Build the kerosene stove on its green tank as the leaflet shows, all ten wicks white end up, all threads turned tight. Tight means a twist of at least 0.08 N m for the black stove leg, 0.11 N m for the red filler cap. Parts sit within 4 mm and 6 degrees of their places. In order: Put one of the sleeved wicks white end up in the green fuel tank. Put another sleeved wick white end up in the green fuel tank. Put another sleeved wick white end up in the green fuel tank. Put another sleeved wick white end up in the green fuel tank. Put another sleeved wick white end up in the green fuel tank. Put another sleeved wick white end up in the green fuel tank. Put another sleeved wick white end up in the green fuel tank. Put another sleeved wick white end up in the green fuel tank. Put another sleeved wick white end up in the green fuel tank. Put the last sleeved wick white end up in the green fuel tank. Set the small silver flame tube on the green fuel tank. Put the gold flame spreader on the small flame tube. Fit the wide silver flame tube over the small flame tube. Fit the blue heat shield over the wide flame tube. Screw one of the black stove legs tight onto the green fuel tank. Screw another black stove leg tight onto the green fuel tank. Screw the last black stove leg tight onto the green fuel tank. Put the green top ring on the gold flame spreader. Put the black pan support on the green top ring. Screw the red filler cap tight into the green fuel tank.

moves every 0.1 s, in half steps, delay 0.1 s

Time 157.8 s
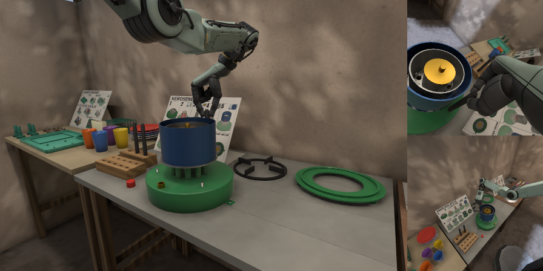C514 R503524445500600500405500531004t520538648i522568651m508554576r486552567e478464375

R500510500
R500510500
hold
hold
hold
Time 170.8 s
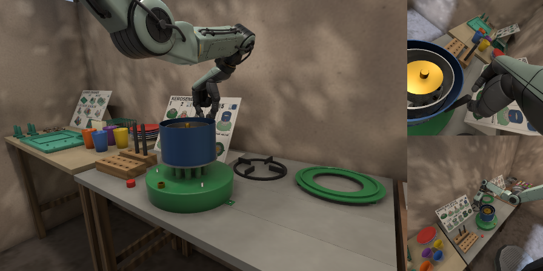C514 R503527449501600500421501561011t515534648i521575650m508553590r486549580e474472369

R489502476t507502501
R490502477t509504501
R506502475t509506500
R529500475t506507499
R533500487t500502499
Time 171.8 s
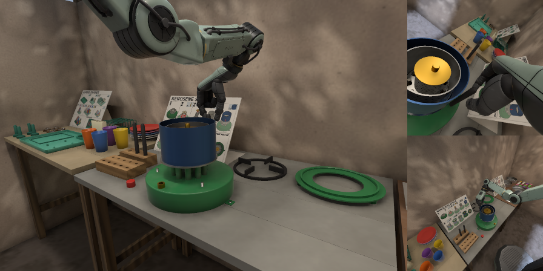C514 R508527444500600500421500561012t520536649i520582651m508553590r486549580e476473367

R489500524i501492499
R456500532i500498500
R458498515i500502500
R477500493
R488502482
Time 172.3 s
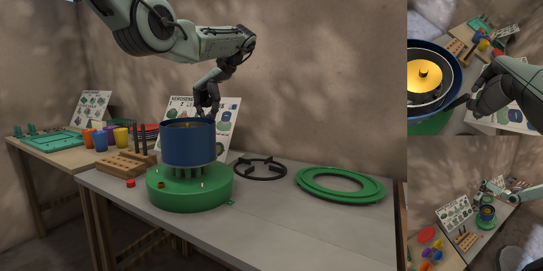C514 R503527449501600500421501561010t518534649i521575650m508553590r486549580e475471370

R490502477i500502500
R489502476t507502500
R489502476t509503500
R507502474t510506499
R529500475
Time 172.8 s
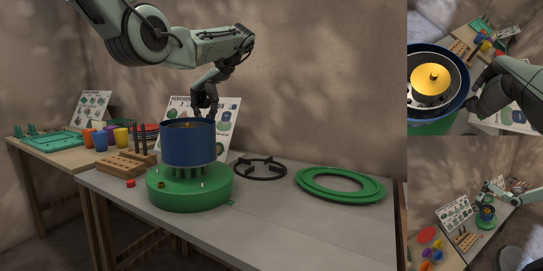C514 R502527444501600500421500561013t520533649i521577650m508553590r486549580e472476366

R531500488t500502499
R522500503t497499500
R518500514i499498500
R519500518i499494500
R522500518i499492499
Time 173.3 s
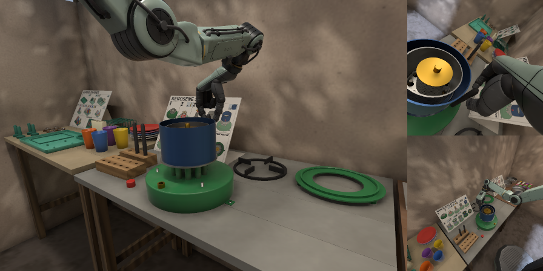C514 R507527443500600500421500561012t520536648i520583651m508553590r486549580e475474366

R518500516i500491498
R489500524i501493498
R456500532i500498499
R458500515i500502500
R477500493
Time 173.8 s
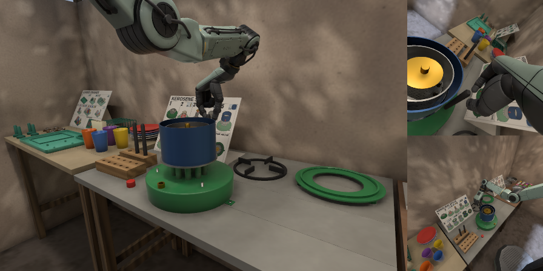C514 R506527449500600500421500561008t520536648i521574649m508553590r486549580e476470371

R488502482
R490502477
R487502474t506502501i499501501
R489500476t509503501
R506500475t510506500i500501500
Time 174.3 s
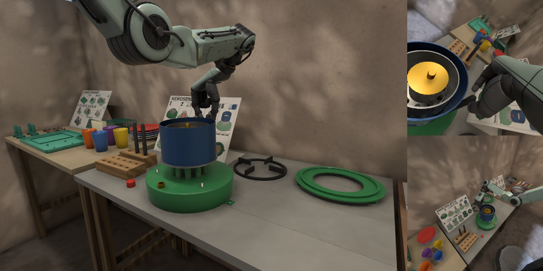C514 R502527445501600500421500561015t515531649i521576650m508553590r486549580e472476367

R530500476t506507499
R533500487t500502499
R524500501t497499499
R518500514t497498500
R519500518t498499500i499494499
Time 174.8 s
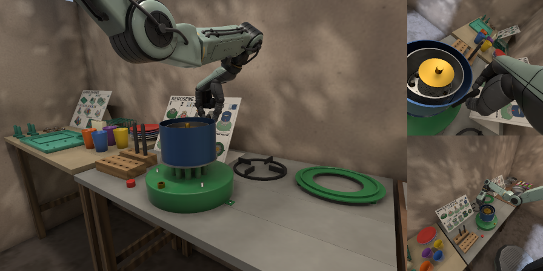C514 R507527442500600500420500561012t521536648i521582651m508553590r486549580e475475365

R522500518i500492499
R518500514500498500500i500491499
R492498503500486500500i501492499
R463496496500472500500i500495499
R465496495500464500500
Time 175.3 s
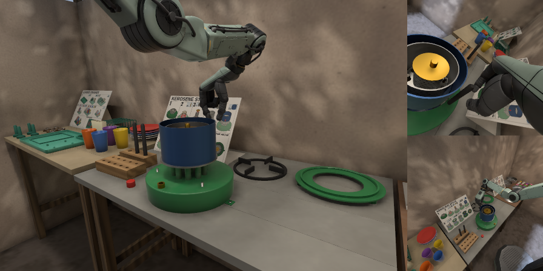C514 R509527446500600500418500557009t520536648i521575650m508553590r486549580e478469370

R483498495499462498500i500497499
R499498498499464498500i499500500
R503500500500466500500i500503500
R503500500500478500500
Ri500503500
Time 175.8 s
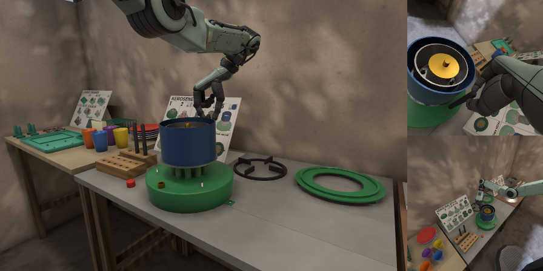C514 R505527445501600500403501525009t520536648i521575650m508553590r486549580e480462377

hold
hold
R500500500
hold
Rt500503500i500498500
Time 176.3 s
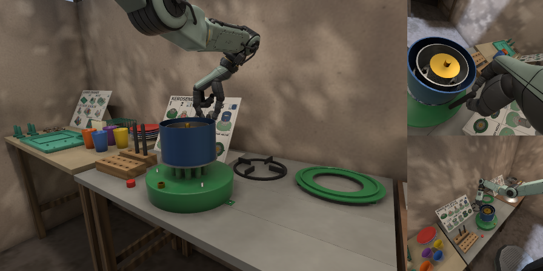C514 R505527445501600500403501523010t520536648i521577650m508553590r486549580e480460378

Rt500504500i500497500
Rt500504500i500497500
Rt500504500i500497500
Ri500497500
Rt500499500i500499500
Rt500506498i501494498m500500498r500500499
Rt501515495i502486495m500499496r500500496
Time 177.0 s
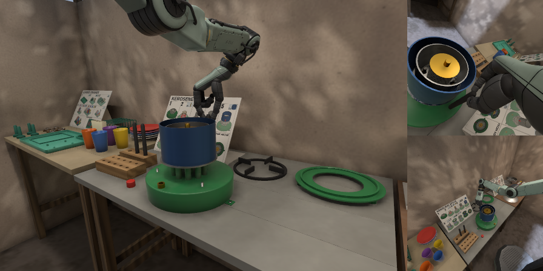C514 R505527445501600500403501524004t520540649i521574650m508553590r486549580e480460378

Rt502521493i503481493
Rm500500496r500500496
R500498500500508503500m500500496r500500497
R499498498500522503500m500500496r500500497
R499500498498530501500m500500496r500501497
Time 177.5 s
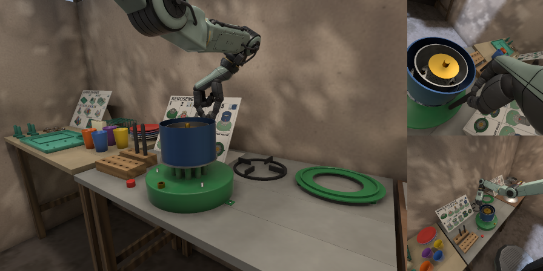C514 R505527445500600500404500528001t519542648i521572649m508552584r486549574e480461377

R499498498500534500500t503520493m500500496r500501497
R500498500500534500500
R500500500500534500500m500500496r500501497
R498500501500534500500
R497498500502534499500
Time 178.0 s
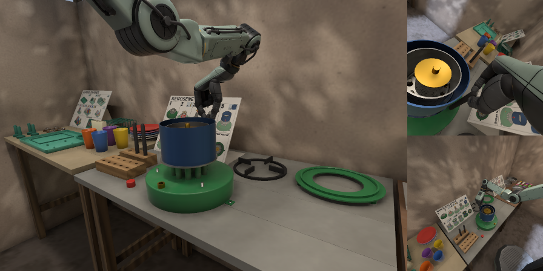C514 R505527445499600499418500557001t519542648i521571649m508553578r486550569e476471369

R498500501502532499500m500502498r500501498
R498500501500532500500
R500498500500534500500
R500498500500534500500
R498500501500534500500
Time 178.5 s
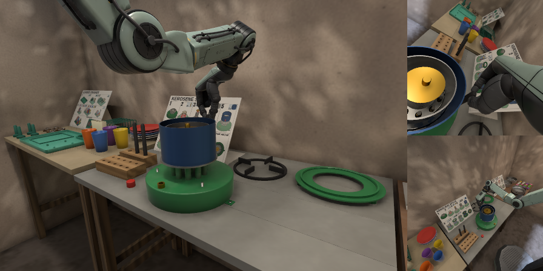C514 R505527445499600499438500578002t518542648i521571649m508554575r486552567e470480362

R498500501502534499500
R498498501502526499500
hold
Rt505520493
hold
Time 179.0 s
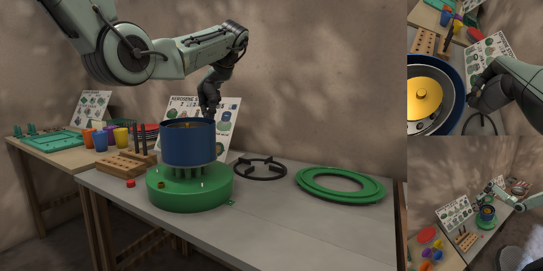C514 R505527445499600500459500591002t518541648i521571649m508555575r486552567e465485357

hold
R498498501500498500500t502510497i501491497
R498498501500494500500t499500500i500499500
R498498501500488500500t500499500i500501500
R500500500500482500500
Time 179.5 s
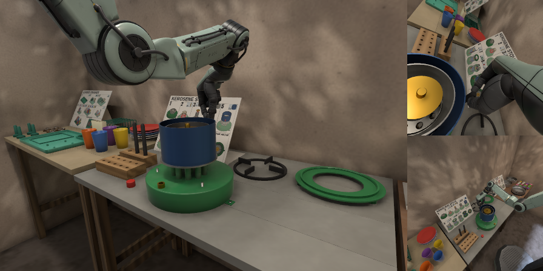C514 R505527445499600500457500590004t518540649i521572650m508555575r486552567e465485357

R500500500500474500500t500500499i500501500
R500500500500468500500i500501500
R500500500500464500500t500498500i499503500
R500500500500464500500t500498500
R500500500500466500500i500501500
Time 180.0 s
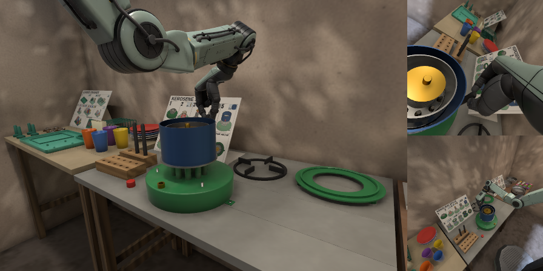C514 R505527445500600500433500574008t518538648i521575649m508555575r486552567e470480362

R500500500498466501500t501498500m500500502r500498504
R500498500498464501500i500501500m500497506r500497507
R500498500500464500500i500502500m500498510r500497508
R498500501500466500500m500499505r500499507
R497500500500466500500m500500503r500500505
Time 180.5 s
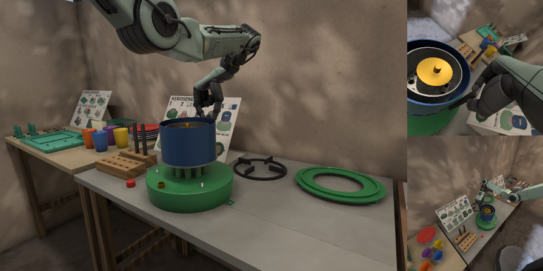C514 R505527445500600500412500548010t519535648i521577650m508552583r486548575e476470370

R500498500500466500500m500500503r500500504
R502498499500468500500m500500503
R502498499500480500500m500500503
R500500500m500500503
hold
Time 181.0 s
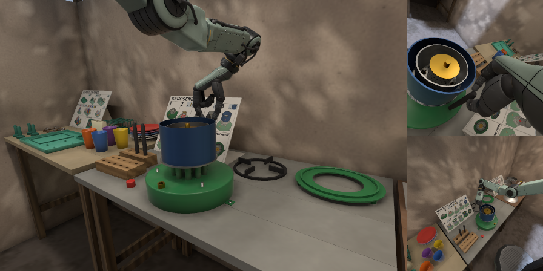C514 R505527445499600500403499524010t519535648i521577650m508552587r486548580e480460378

Ri499500501m499501502
hold
hold
hold
R499498498
hold
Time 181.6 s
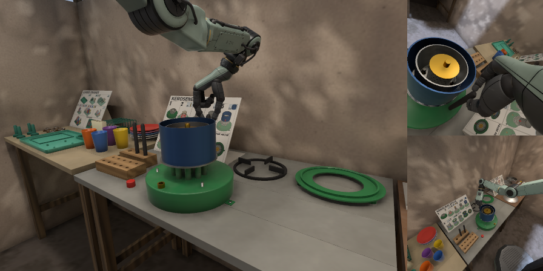C514 R505527445500600500403500524011t519535648i520578651m508553589r486548580e480460378

hold
hold
Rt501502501i501494500
Rt501503501i501493500
Rt500504500i501493499
Rt500505500i501493500
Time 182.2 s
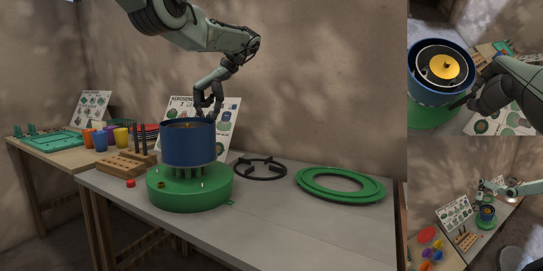C514 R504527445500600500403500524008t519536649i521575651m507553589r486548580e480460377

Rt500501500i500498500
R500500500t501508498i501491497m500500499r500500499
Rt502516494i503483493m501500496r500500496
Rt502522492i504478491
R500500500500508500500m500500496r500500496
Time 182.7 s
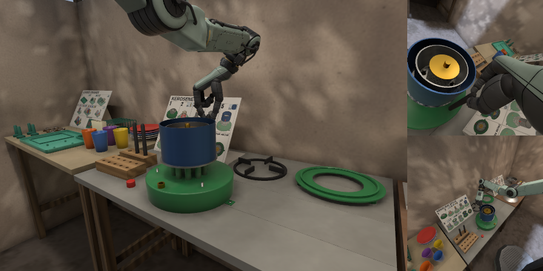C514 R504527445500600500403500524003t520539649i521570651m507553589r486548579e480460377

R501500502500522500500m500500496r500500497
R502498499500530500500t502521493m500500496r500500497
R502498499500532500500m500500496r500501497
R501500502500534500500t504521493m500500496r500501497
R501500502500534497500
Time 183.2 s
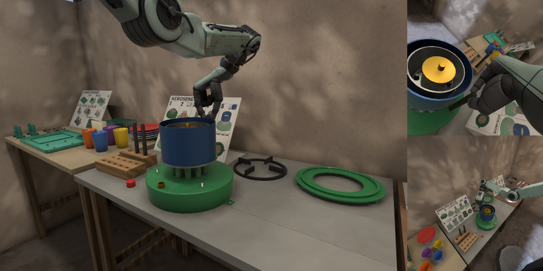C514 R504527445499600500410499543002t518540648i522569650m508553581r486548572e478467372

R501500502502534499500m500500497r500501497
R501500502500534500500
R503500500500534500500t507522493m500501497r500501498
R503500500502534499500
R501498502502534499500r500502499
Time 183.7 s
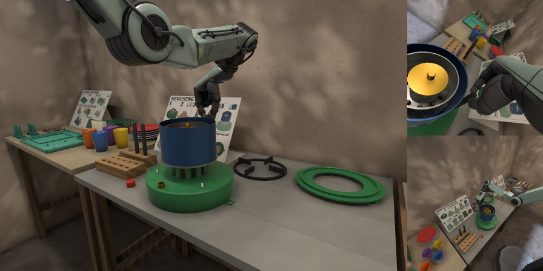C514 R504527445500600499426500567002t516540648i522569650m508553577r486550569e472477364

R503498500500534500500
R503500500500532500500t510522493
R503500500500532497500
R503498500500526497500
R503498500500514500500
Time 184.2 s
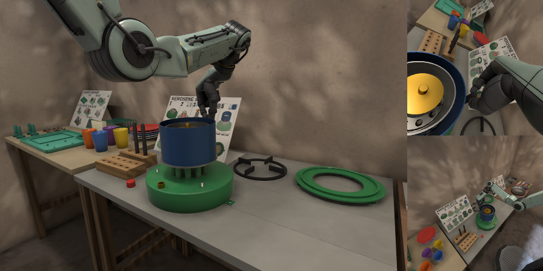C514 R504527445500600500454500589002t515540648i523569650m508554576r486552567e466484358

hold
Rt512522493
hold
Rt506511497i501490496
R503498500499498498500t499500500i500499500
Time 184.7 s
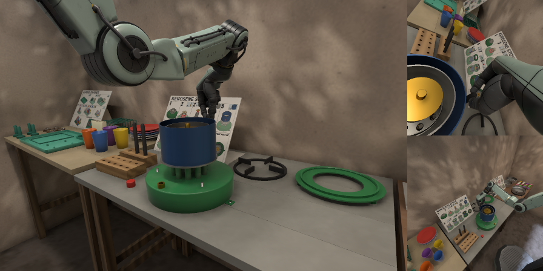C514 R504527445499600500459500591002t516540648i523569650m508554576r486552567e465485357

R503498500499492498500i500501500
R503500500500486500500t500499500
R502500499500480500500i500500499
R500500500500470500500t500499500i500500499
R500502500500464500500t500495500i499504500m500500501r500500501
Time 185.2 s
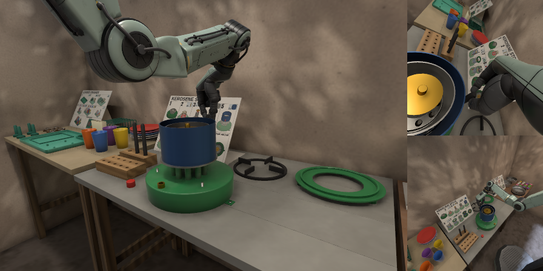C514 R505526445500600500450500587005t515538648i523572650m508554576r486552567e467483359

R500500500500464500500t502495500i498507500m500500502r500498505
R499500498500466500500t503497500m500498508r500499506
R499498498500464500500t503500500i499503500m500499505r500499506
R498498501500464500500t502501500m500499508r500499506
R498500501498466501500t502501500i500499500m500500506r500498505
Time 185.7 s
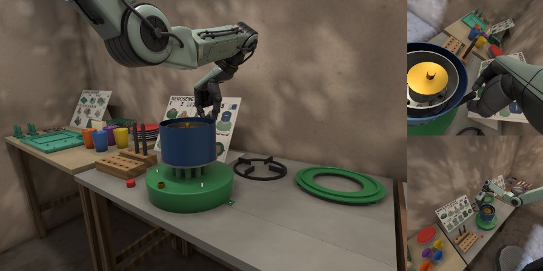C514 R505527445500600500424500565012t518534648i521579650m508552582r486551573e473476366

R500500500498464501500m500500506r500498504
R500498500500464500500
R500498500500474500500m500500502
R499500498500488500500
hold
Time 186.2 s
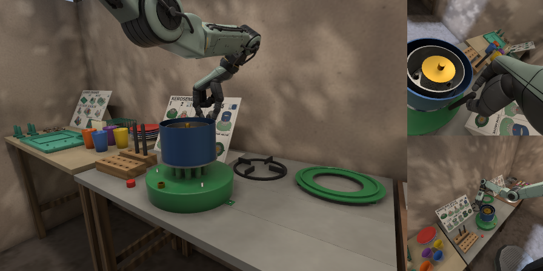C514 R504527445500600500408500538011t519535648i521578650m508552589r486548579e478466374

hold
hold
Rt500502500i500497500
Rt500504500i500495500
Ri500495500
